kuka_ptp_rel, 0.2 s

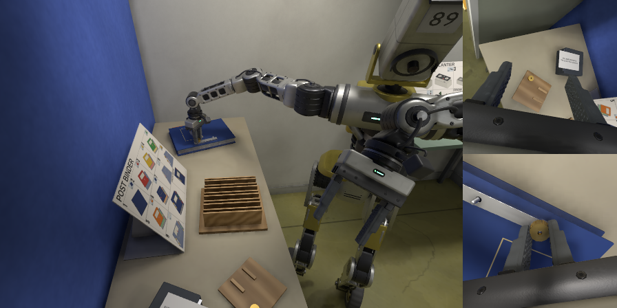R joints 94 127 -117 58 100 -69 24, -40 -732 863, 0 0 -100, 100 -8 0, 22. L joints 131 5 -114 85 98 -51 -94, 532 -84 1180, 60 -28 -75, -4 -95 32, 70. Torso joints 438. Base. Camera 863 -138 1540, -74 -34 -59, -40 92 -2

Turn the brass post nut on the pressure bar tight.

R: PTP_REL {A1 -1.24, A2 -0.19, A3 -0.36, A4 0.61, A5 0.78, A6 0.96, A7 23.81}
R: GRIP(0.0)
